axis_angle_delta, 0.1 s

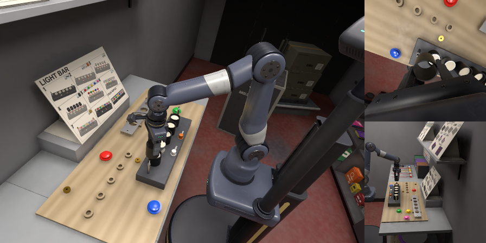R 431 150 199, 0 0 -100, 64 -76 0, 55. Base. Camera 266 674 795, 11 -77 -63, -95 -28 17

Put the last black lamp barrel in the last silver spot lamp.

position: -0.1 -5.3 -0.1; rotation: -0.97 -0.25 -0.05 0.3; gripper: 4.1
base: 0.0 0.0 0.0
